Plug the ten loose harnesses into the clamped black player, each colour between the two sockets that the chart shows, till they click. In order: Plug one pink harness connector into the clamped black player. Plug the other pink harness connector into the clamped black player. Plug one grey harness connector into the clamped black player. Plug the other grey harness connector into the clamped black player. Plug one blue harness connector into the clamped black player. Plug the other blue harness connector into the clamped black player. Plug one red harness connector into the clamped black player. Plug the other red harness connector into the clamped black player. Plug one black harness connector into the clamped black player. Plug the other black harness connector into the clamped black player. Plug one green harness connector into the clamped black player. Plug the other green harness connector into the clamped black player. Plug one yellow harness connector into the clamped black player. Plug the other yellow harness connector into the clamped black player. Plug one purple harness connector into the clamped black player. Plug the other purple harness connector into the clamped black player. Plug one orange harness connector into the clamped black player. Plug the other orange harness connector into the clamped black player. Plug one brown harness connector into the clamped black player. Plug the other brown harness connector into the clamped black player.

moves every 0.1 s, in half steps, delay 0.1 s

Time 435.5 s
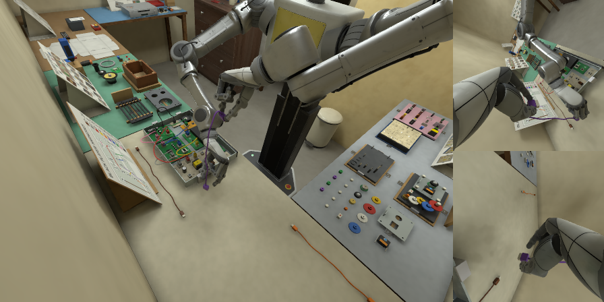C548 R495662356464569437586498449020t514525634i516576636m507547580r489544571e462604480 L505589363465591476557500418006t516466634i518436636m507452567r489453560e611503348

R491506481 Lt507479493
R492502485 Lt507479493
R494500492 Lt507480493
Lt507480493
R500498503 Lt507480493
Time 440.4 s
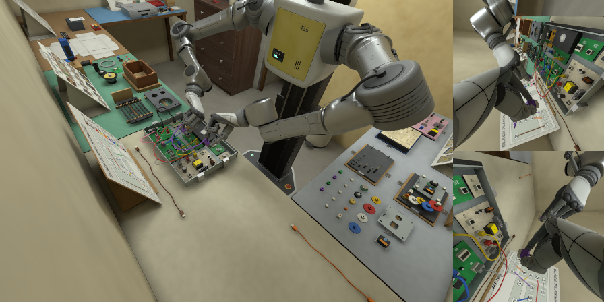C548 R466647408446567450565496424005t516535634i518564635m507549567r489547560e453601533 L493642386444571457563504423005t516465634i517436636m507452567r489453560e584551335

R481544542t505539481 L487580532t511460480i509540477e461584516
R486564530500502500500t505539481 L492564520499500504500t511459480e478568512
R491574519t505539481 L495542512t511459480
R496578510t505539481 L500524506t511461481i509539478
R500576506t505539481 L503512503t510468487i507533484
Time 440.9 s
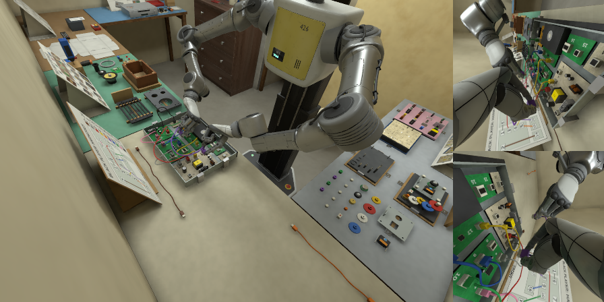C548 R462662417444567451563496423005t516535634i518564635m507549567r489547560e459608543 L489659392442568456564505423005t516465634i517436636m507452567r489453560e575571339

R504564501t505539481 L503506500t510476491i505525489m500499499r499500499
R506546497t505539481 L501506501t509480494i504521492
R508532494t505539481 L501506501t509480494r500501500
R510518492t505539481 L503506500t509479493m500500501r500500501
R510510492t505540481i508460477 Lt509479493
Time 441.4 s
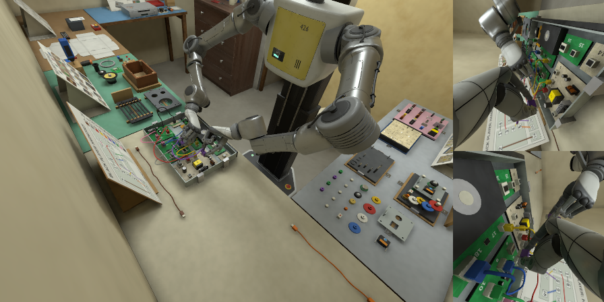C548 R462676416444567451563496423005t516535634i518564635m507549567r489547560e466620543 L489661392442568456564505423007t516466635i518436636m507451566r489453559e575574339

R510504492t505540481 L501500501t509479493
R508500494t505540481 L501500501t509479493
Rt505540481 Lt509479493
Rt505540481 Lt509479493
Rt505540481i508459477 Lt509479493
Rt505540481 Lt509479493
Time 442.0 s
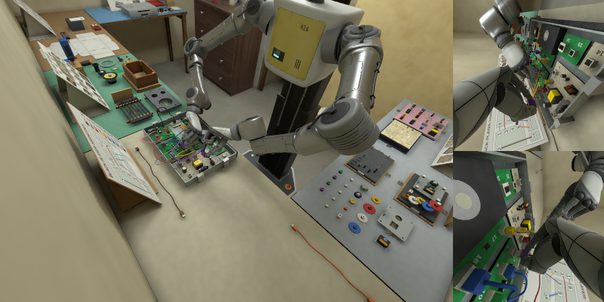C548 R464677415444567451563496423005t516535634i517564635m507549567r489547560e467622541 L489662392442568456564505423006t516466635i519436636m507451567r489453560e575574339

Rt505540481 Lt509479493
Rt505540481 Lt509479493
Rt505540480 Lt509479493
Rt505540481i508458476 Lt509479493
R503498500t505540481 L503498500t509479493
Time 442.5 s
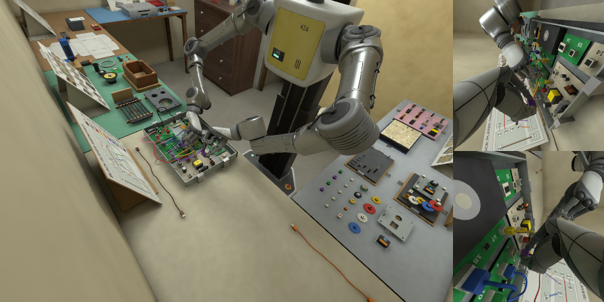C548 R464677414444567451563496423005t516536634i517565636m507549567r489547560e467622541 L489662392442568456564505423006t516466635i519436636m507451567r489453560e575574339

Rt505540481 Lt509479493
Rt505540480 Lt509479493
Rt505540480 Lt509479493
Rt505540480 Lt509479493
Rt505540480 Lt509479493
R503502500499500501500t505540480 Lt509479493
R503508500497500503500t505540480 Lt510479493
R501510501t505540480 Lt510479493
R501508501t505540480 Lt510479493
R501506501t505540480 Lt510479493
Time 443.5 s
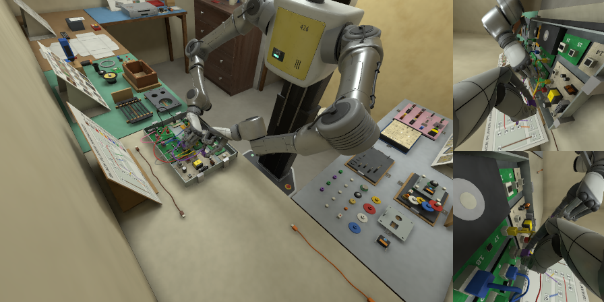C548 R464678414443566450563496423005t516536634i517565636m507549567r489547560e469624542 L489662392442568456564505423006t516466635i519436636m507451567r489453560e575574339

R503506500t505540480 Lt510479493
R503508500t505540480 Lt510479493
R501508501t505540480 Lt510479493
R501510501t505540480 Lt510479493
R501512501t505540480 Lt510479493
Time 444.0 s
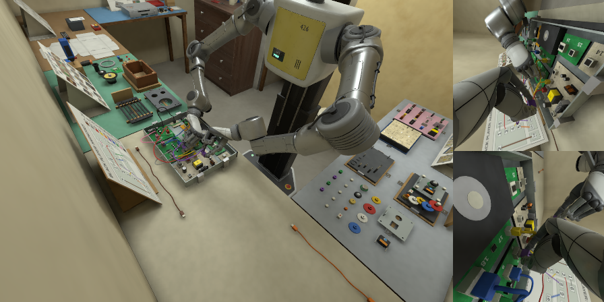C548 R464680414443565450563495423005t516536634i517565636m507549567r489547560e470625542 L489662392442568456564505423006t516466635i519436636m507451567r489453560e575574339

R501512501t505540480 Lt510479493
Rt505540480 Lt510479493
Rt505540480 Lt510479493
Rt505540480 Lt510479493
Rt505540480 Lt510479493
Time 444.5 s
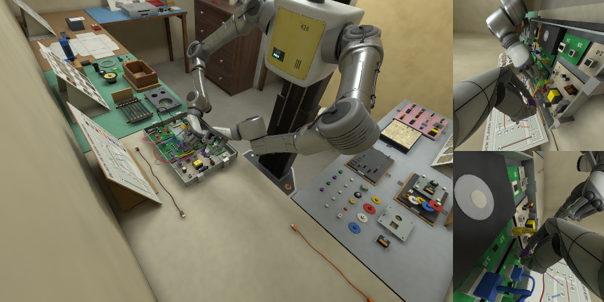C548 R464681414443565450563495423005t516536634i517565636m507549567r489547560e471626541 L490662392442568456564505423006t516466635i519436636m507451567r489453560e575574339

R501512501t505540480 Lt510479493
R501516501t505540480 Lt510479493
R501518501t505540480 Lt510479493
R500514500t505540480 Lt510479493
R501512501t505540480 Lt510479493
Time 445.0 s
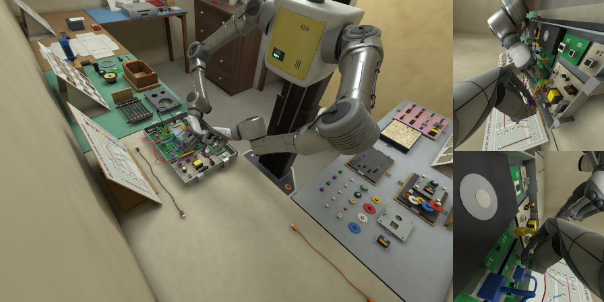C548 R464682414443565450563495423005t516536634i517565636m507549567r489547560e471627541 L490662392442568456564505423006t516466635i519436636m507451567r489453560e575574339

R503512503t505540480 Lt510479493
Rt505540480 Lt510479493
Rt505540480 Lt510479493
Rt505540480 Lt510479493
Rt505540480 Lt510479493
Rt505540480 Lt510479493
R501506501t505540480 Lt510479493
R501500501t505539481i509459477 Lt510479493
R500500500t504533486i507465482m500500502r500499502 Lt510479493
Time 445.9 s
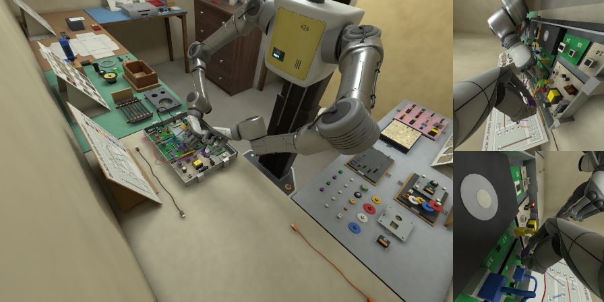C548 R464682414443565450563496423005t516536634i517565636m507549567r489547560e471627541 L490662392442568456564505423006t516466635i519436636m507451567r489453560e575574339

Rt501515495i503485494m500497505r500498505 Lt510479493
R501500501t499498500i500503499m499499510r500497509 Lt510479493
Rt499495500i499507499m500499506r500497507 Lt510479493
Rt499494501i499506500m500500503r500499506 Lt510479493
R503498500t499495501i499505500m500500502 Lt510479493
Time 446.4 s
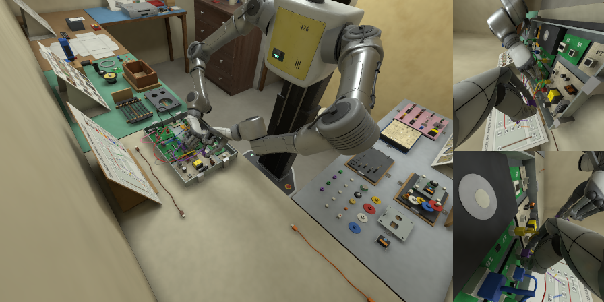C548 R463682414443566450563496423008t516533634i517568635m507547576r489544569e471626541 L489662392442568456564505423006t516466635i519436636m507451567r489453560e575574339

Rt500498500i499503500 Lt510479493
Rt500498500i499502500m500500502 Lt510479493
R504494504m500500502 Lt510479493
R509486508m500500502 Lt510479493
R518472513i500499500 Lt510479493
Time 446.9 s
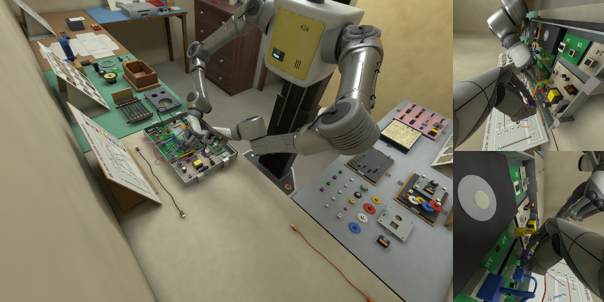C548 R464681414443566450563496423014t515530634i516573635m507547579r489544572e471626542 L490662392442568456564505423006t516466635i519436636m507451567r489453560e575574339

R522456517t500501500i500498500e479470514 Lt510479493
R525434520t500501500e468456514 Lt510479493
R523416519e464448513 Lt510479493
R519408515i500499500 L503498503t510479493
R513404512 L505498507t510479493
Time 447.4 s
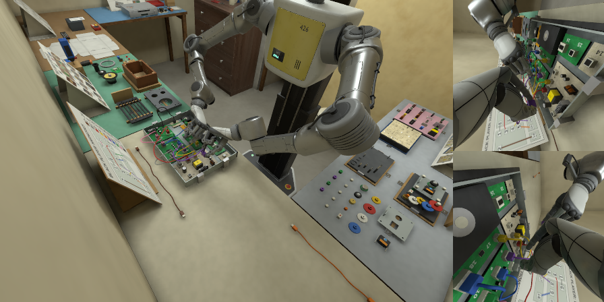C548 R469668419443565450563496423013t515530634i516572635m507547580r489544572e466618546 L489662392442568456564505423006t516466635i519436636m507451567r489453560e575574339

R507420522501498499500 L508500524t510479493
R503442535504498498500 L513502542t510479493e474506514
R498470552507500498500 L519504566t510479493e460514523
R496492567508500497500 L522506585t510477492i502523491e451530533
R498510574507500495500 L526512597t510476492e448544539
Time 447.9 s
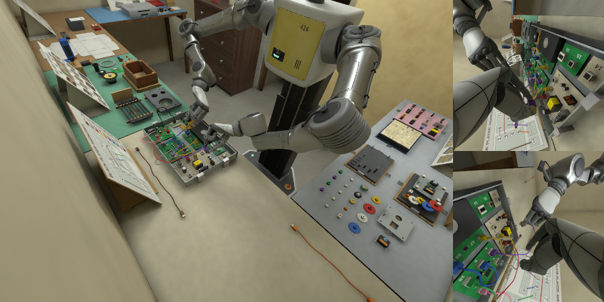C548 R470650427444567452564497423013t515530634i516572635m507547580r489544572e459602552 L492662400442568456564505423006t516466635i519436636m507451567r489453560e570576342

R498520574507500495500 L527514598t510479493i503520492e448550545
R497524562507500498500 L525524585t510479493e457554544
R499524548506500500500 L521534568t510479493
R500520530 L515540546500500500500t510479493
R501512514 L510540528t510479493
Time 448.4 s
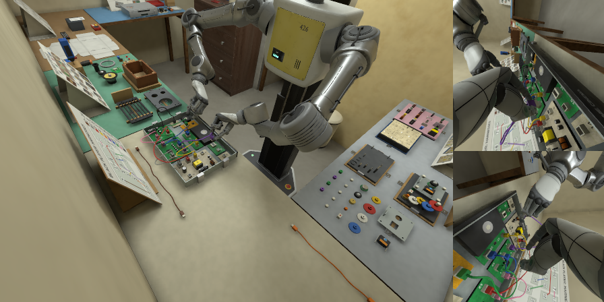C548 R469655444446571456564500423013t515530634i516572635m507547580r489544572e463595566 L497668423442568456564504423006t516465635i517435636m507451567r489453560e558590353

R502504504 L506534511t510479493
L506526503t510479493e500516508
L503514500t510479493
Lt510479493
Lt510479493
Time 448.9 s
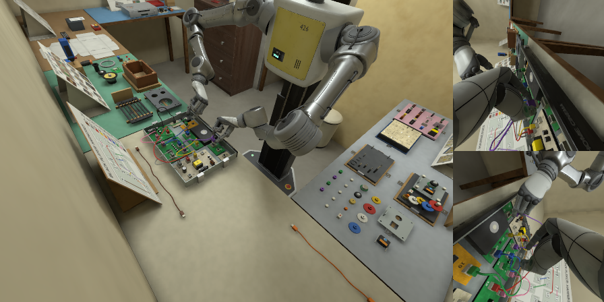C548 R469657446446572456564500423013t515530634i516572635m507547580r489544572e464595568 L498676427442568455564504423006t516465635i517435636m507451567r489453560e558597356

Lt510479493
Lt510479493
Lt510479493
Lt510479493
Lt510479493i504521492
L503500500500502497500t510479493
L501504499501508490500t510479493
L500508497502510486500t510479493
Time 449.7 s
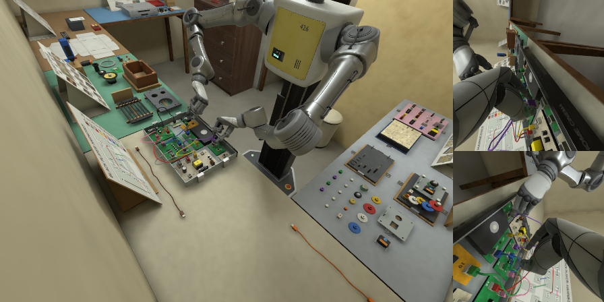C548 R469657446446572456564500423013t515530634i516572635m507547580r489544572e464595568 L498677427443569456563503422006t516465634i518435636m507451567r489453560e557597356

L500510497t510476492i503525490
L503508500t510471489i504529487
L504506501t510477492i502524490
R504498501 L503506500500502500500t510480493i501522491
L503508500t510480493i503521492
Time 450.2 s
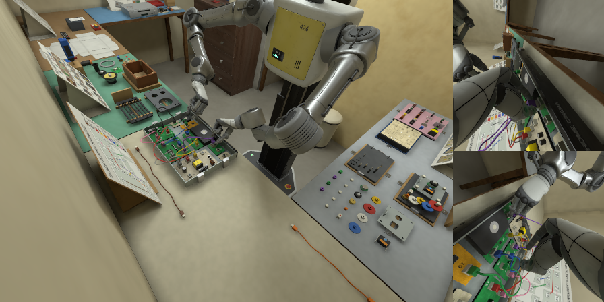C548 R469657446446572456564500423013t515530634i516572635m507547580r489544572e464595568 L498680427445573459560501420006t516465635i517435636m507451567r489453560e557594356

L501510499t510479493
L501512499t510475491i504524490
L500514497t510471489i504529487
Lt510467486i504533483
L501512499501500499500t504463483i503536481
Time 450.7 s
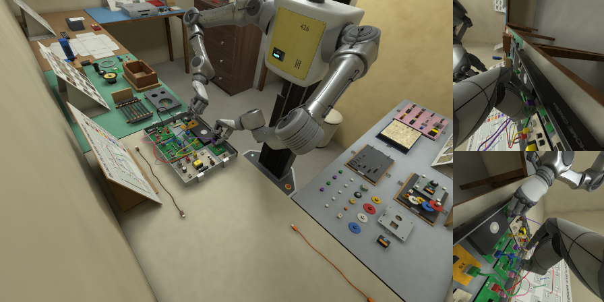C548 R469657446446572456564500423013t515530634i516572635m507547580r489544572e464595568 L498681427444572459560501420006t516465634i520436636m507451567r489453560e558596356

Lt505460481i506539479
Lt505458479i508540477
Lt505458479
L497508497t505459479
L497512497t505459480
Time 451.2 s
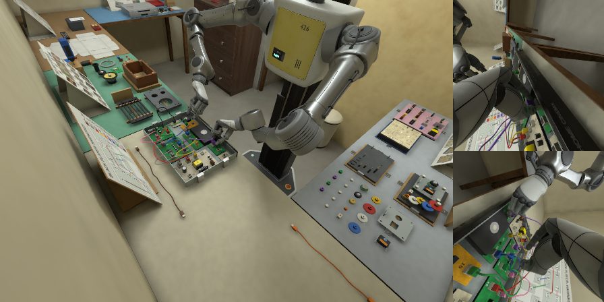C548 R469657446446572456564500423013t515530634i516572635m507547580r489544572e464595568 L498681427444573459560501420005t516465634i517436636m507451567r489453560e558596356

L496514496t505459480e496504504
L494516495t505459479
Lt505459479
L497510497t505458479
L499510499t505459479
Lt505458479
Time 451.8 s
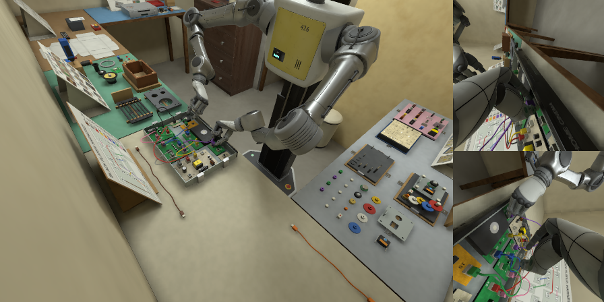C548 R469657446446572456564500423013t515530634i516572635m507547580r489544572e464595568 L498682427444573460560501420005t516465634i517436635m507451567r489453560e557596356

Lt505458479
Lt505458479
Lt505458479
L499508499t505458479
L501502499t505458479
L503500500t503473490i505526489
Lt501496499i501505499
L503500500t500501500i500499500
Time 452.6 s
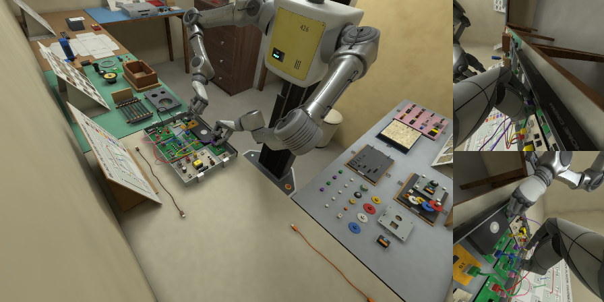C548 R469657446446572456564500423013t515530634i516572635m507547580r489544572e464595568 L498682427445573460560501420006t516465634i517436636m507451567r489453560e557596356

R503498500
Lt500500499
Li500500499
Lt500503500i500497500
Lt499506500i500492499m500500503r500502504
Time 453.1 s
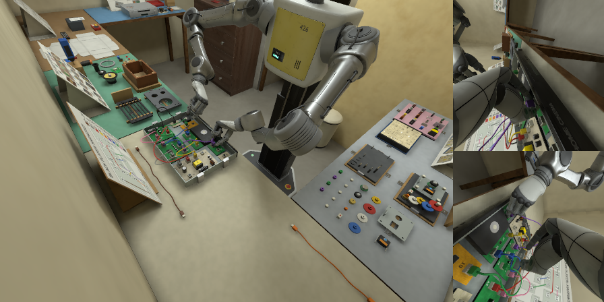C548 R469657446446572456564500423013t515530634i516572635m507547580r489544572e464595568 L498682427445573460560501420010t516468634i517433635m507451567r489453560e557596356

Lm500502507r501503507
Lt500502500i500496500m499502509r501503507
Rt500499500i500501500 L503496503i499496501m499501508r500501506
L509490508m500501504r500501504
L515476513i499496501m500500502r500500503
